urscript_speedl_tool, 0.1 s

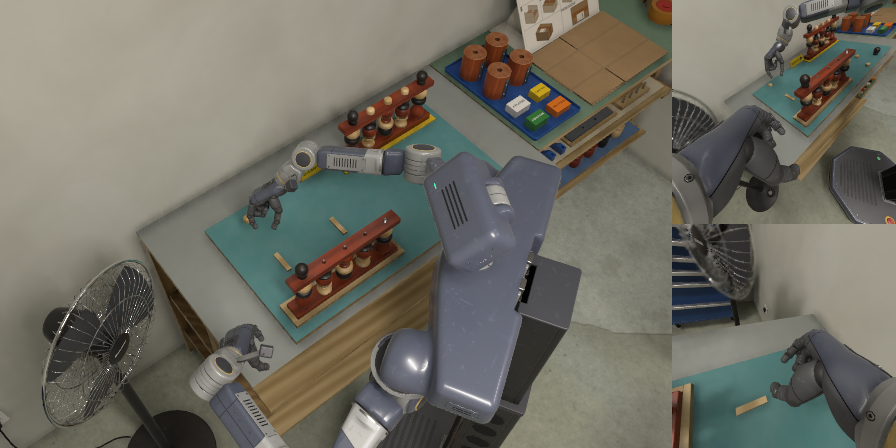R -186 1494 1040, -1 91 -41, -100 1 5, 21, tips 15 21 124, 16 72 125, 6 43 74, -10 40 66, -22 39 60. L -154 1375 613, 40 91 10, 22 1 -97, 35, tips 15 -13 124, 15 -82 125, 6 -43 74, -10 -40 66, -21 -39 60. Base. Camera 1650, 1 82 57, 100 -1 0

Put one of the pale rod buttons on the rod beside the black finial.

speedl(in_tool([-0.110, 0.070, 0.037, -0.25, -0.02, 0.65]), a=5) # right
rq_move(199) # right
set_thumb([0.000, 0.000, 0.000]) # right
set_index([0.000, 0.000, 0.000]) # right
set_middle([0.000, 0.000, 0.000]) # right
set_ring([0.000, 0.000, 0.000]) # right
set_little([0.000, 0.000, 0.000]) # right
speedl(in_tool([0.000, 0.000, 0.000, 0.00, 0.00, 0.00]), a=5) # left
rq_move(162) # left
set_thumb([0.000, 0.000, 0.000]) # left
set_index([0.000, 0.000, 0.000]) # left
set_middle([0.000, 0.000, 0.000]) # left
set_ring([0.000, 0.000, 0.000]) # left
set_little([0.000, 0.000, 0.000]) # left
set_base([0.000, 0.000, 0.00])
